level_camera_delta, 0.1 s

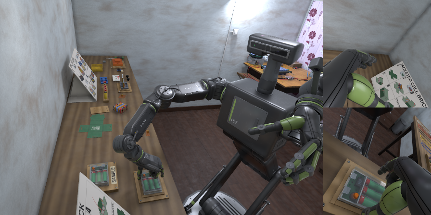R 14 697 614, 3 100 -1, 98 -2 18, 56, tips 16 -1 125, 15 96 126, 6 44 65, -10 42 57, -22 41 52. L 249 281 334, -87 48 -14, -21 -10 97, 96, tips 15 12 123, 21 -106 124, 4 -106 125, -13 -107 122, -28 -104 102. Base. Camera 755, 4 51 86, 100 -8 0

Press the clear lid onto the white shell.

R499486499502517492502t500498499i500500500m500500506r500499504l501500504 L500500500500500500500 B500500500
